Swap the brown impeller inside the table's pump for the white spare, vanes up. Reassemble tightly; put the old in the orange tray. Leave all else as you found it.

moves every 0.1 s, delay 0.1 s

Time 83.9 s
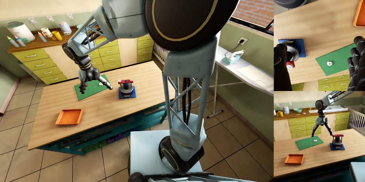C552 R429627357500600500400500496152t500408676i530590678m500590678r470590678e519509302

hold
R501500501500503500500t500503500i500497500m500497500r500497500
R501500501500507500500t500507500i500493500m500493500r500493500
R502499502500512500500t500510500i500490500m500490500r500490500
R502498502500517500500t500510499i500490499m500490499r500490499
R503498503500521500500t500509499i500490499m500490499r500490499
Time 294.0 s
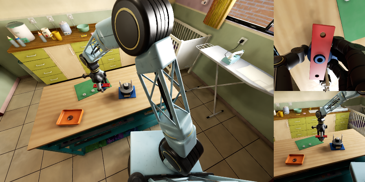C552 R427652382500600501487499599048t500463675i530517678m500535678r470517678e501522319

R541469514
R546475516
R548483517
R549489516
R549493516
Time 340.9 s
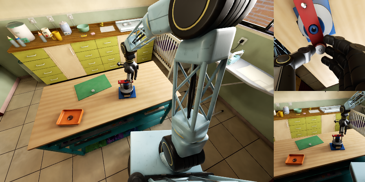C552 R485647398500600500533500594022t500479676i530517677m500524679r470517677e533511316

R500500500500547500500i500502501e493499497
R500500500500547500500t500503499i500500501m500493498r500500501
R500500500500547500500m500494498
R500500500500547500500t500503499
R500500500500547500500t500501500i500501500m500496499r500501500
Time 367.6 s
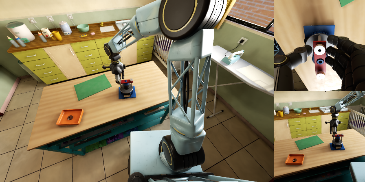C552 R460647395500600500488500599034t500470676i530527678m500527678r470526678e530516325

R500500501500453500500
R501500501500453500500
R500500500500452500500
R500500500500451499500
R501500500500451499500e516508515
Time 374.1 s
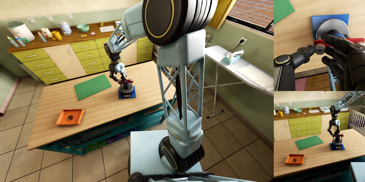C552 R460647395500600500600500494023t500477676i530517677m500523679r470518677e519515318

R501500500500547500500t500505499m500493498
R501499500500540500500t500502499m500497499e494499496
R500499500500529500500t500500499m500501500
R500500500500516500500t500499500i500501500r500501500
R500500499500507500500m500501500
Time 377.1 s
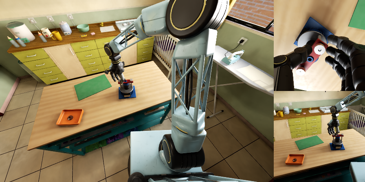C552 R461647395500600500429500571033t500470676i530527678m500527678r470527678e535518329

R500500500500451499500
R500500501500451500500
R500500500499450500500
R500500500500450500500
R500500500500450500500
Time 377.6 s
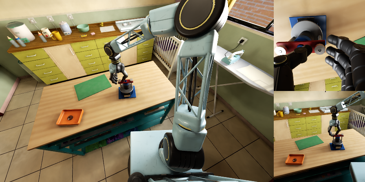C552 R460647395500600500401500489033t500470676i530527678m500527678r470527678e543522336

R501500500500451500500e519513518
R500500500500451499500
R500501501500451500500
R499500500500450500500
R500500500500450500500e519519520
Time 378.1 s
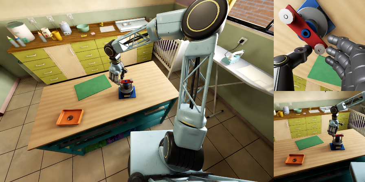C552 R461647395500600500447500415033t500470676i530527678m500527678r470527678e553529345

R500500500500451500500
R500501500500451500500
R500500500500451500500
R500500500500452499500e515523519
R500500500500452499500
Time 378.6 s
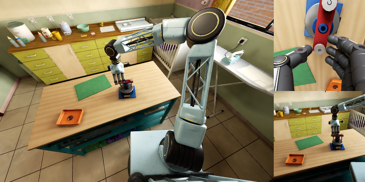C552 R461647396500600500533500405033t500470676i530527678m500527678r470527678e562539355

R500501500500452500500
R500501499500455500500t500502500i500498500m500499500r500498500
R500500499500464500500t500505500i500494500m500495500r500494500e509519513
R500500500500475500500t500505500
R500500500500487500500t500505500i500495500m500495500r500495500
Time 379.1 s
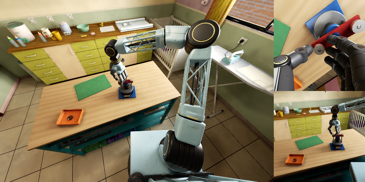C552 R460647395500600500589500454028t500473676i530523678m500525678r470524678e568550363

Rt500501500i500499500m500499500r500499500
Rt500505498i500498499m500498499r500498499
R500500500500500500500t500510496i500496498m500496498r500496498
Rt500511496i500495498m500494498r500495498
hold
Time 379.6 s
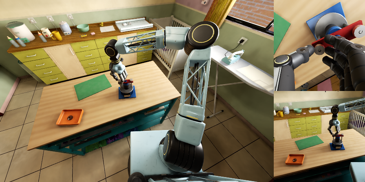C552 R460647395500600500592500461024t500476675i530518677m500523678r470519677e569552365

R501500499500502500500t500510497i500497499m500492498r500497499
R501500499500510500500t500510497
R501499499500520500500i500498500r500498500
R501499499500533500500
R501500499500542500500t500511497m500491498e491480486
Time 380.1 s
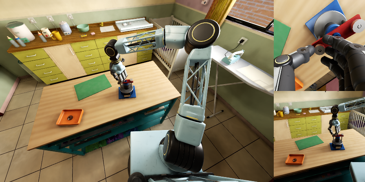C552 R460647395500600500583500444023t500477675i530514676m500524678r470515676e568550363

R501500499500547500500
R501500499500548500500t500510497
R500499499500549500500t500508497i500501500m500493498r500501500
R500500499500550500500t500506498e485479482
R500500499500551501500t500504499i500502501m500494499r500502501
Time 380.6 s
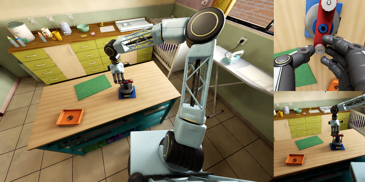C552 R460647396500600500514500401023t500478675i530514676m500524678r470515676e561538355

R500500499500551501500m500493498
R500500498500550500500
R500500499500549500500i500501500m500494498r500501500
R500500499500549500500t500504499m500495499r500501500e483485483
R500500499500550500500i500501500
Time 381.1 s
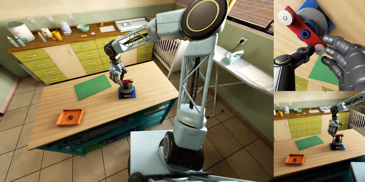C552 R461647395500600500430500428024t500477676i530516677m500524678r470517677e552528345

R500500500500550500500
R500500500500550500500
R500500500500550501500
R500500500500550501500e485491486
R500500500500549500500
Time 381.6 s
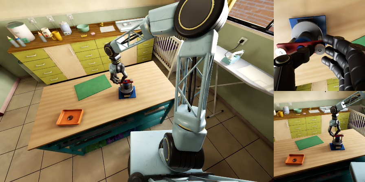C552 R461647395500600500401500510024t500477676i530517677m500524678r470517677e543522336

R500500500500549500500
R500500500500549500500
R500500500500548500500
R500500500500547500500
R500500500500547500500m500494498e489496490
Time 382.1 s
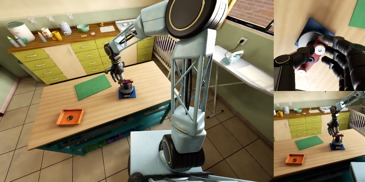C552 R460647395500600499445500583024t500477676i530517677m500524679r470517677e535518329

R500500500500548500500
R500500500500548500500
R500500500500547500500
R500500500500547500500
R500500500500548500500
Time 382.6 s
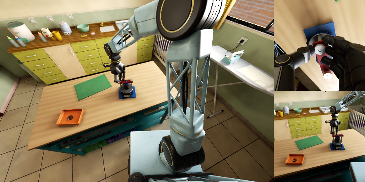C552 R460647395500600499527501596024t500477676i530517677m500524678r470517677e528516324

R500500500501548500500
R501500500500547500500e491498493
R501500500500547500500
R501500500500548500500
R500499500500548500500
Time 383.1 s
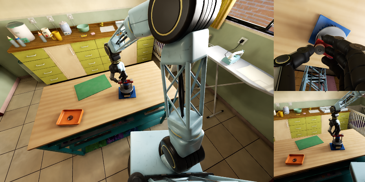C552 R460647395500600500591500542024t500476676i530517677m500524678r470517677e522515320

R500500500500547500500
R500500500500547500500
R501499499500548500500
R501500500500547500500m500495499
R500500500500539500500t500502499m500498499e493500497
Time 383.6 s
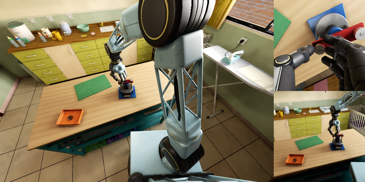C552 R460647395499600500591501458024t500476676i530517677m500524678r470517677e517515316

R500500500500528499500t500500499m500501500
R500500499500515500500t500499500i500501500r500501500
R500500499500506500500t500499500i500502500m500501500r500502500
Rt500499500i500502500m500501500
Rt500498500i500503500m500503500r500503500
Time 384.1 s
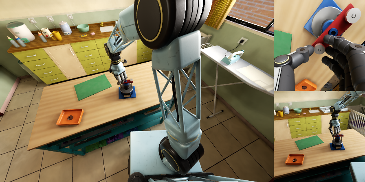C552 R460647395500600500571500429027t500475676i530518677m500525678r470518677e514515314

Rt500495500i500507500m500505500r500507500
R500499500500495500500i500507501m500503500r500507501
R500499500500486500500t500498500i500506501m500500499
R501499500500475500500m500498500r500503501
R501500500500463500500
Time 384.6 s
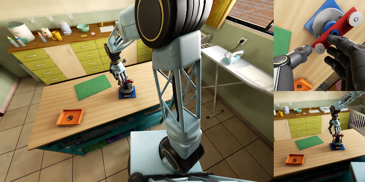C552 R460647395500600500579500439035t500470676i530526678m500528678r470526678e515515315

R501500500500456500500i500501500
R500500500500453500500
R500499500500452500500
R500499499500452500500
R501500500500453500500
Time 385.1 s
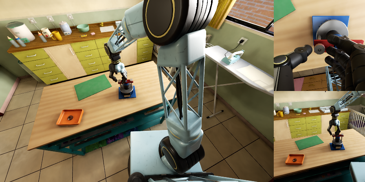C552 R460647395500600500599500516033t500470676i530527678m500527678r470527678e519515318

R501500500500453500500e513502509
R501500500500452500500
R500500500500452500500
R500500499500453500500
R500500500500453500500
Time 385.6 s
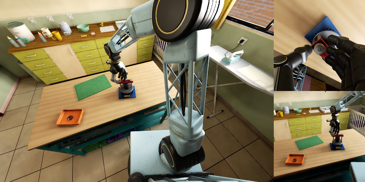C552 R460647395500600500552500585033t500470676i530527678m500527678r470527678e525515322

R501500500500453500500
R501500500500453500500e514504511
R500500500500452500500
R500500500500452500500
R500500500500453500500
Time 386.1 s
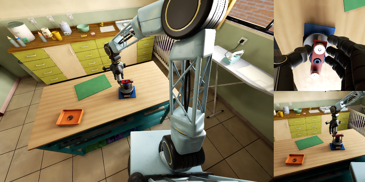C552 R460647395500600500470500595033t500470676i530527678m500527678r470527678e531517326

R501500500500453499500
R501500501500453499500e515506513
R500500500500452500500
R500500500500452500500
R500500500500452500500
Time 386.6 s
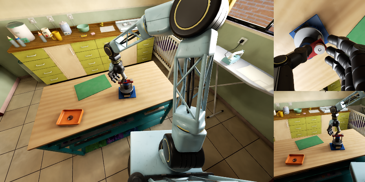C552 R461647395500600500408500539033t500470676i530527678m500527678r470527678e539520332

R500500500500452500500
R501500500499451500500e518511517
R501500500500450499500
R500500501500450499500
R499500500500450500500e519515519
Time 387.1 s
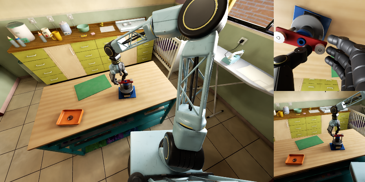C552 R461647395500600500412500453033t500470676i530527678m500527678r470527678e547524339

R500500501500451500500
R501501500500451500500
R499501499500451500500
R499500500500450500500e518521520
R501500501500450500500
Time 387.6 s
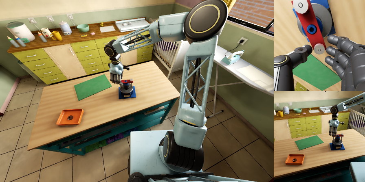C552 R460647395500600500482500402033t500470676i530527678m500527678r470527678e556532349

R501500500500451500500
R500500499500452499500
R499500499500453499500e513524520
R499501500500453500500
R500501501500455500500t500503500i500498500m500497500r500498500
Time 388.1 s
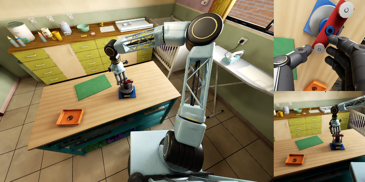C552 R460647395500600500564500423033t500470676i530527678m500527678r470527678e565543359

R500500499500464500500t500506500i500495500m500494500r500495500
R500500499500476500500r500495500
R500500500500488500500t500505500i500495500m500496500r500495500
Rt500502499i500501500m500499499r500500499
R500500500t500506497i500499499m500497498r500498499
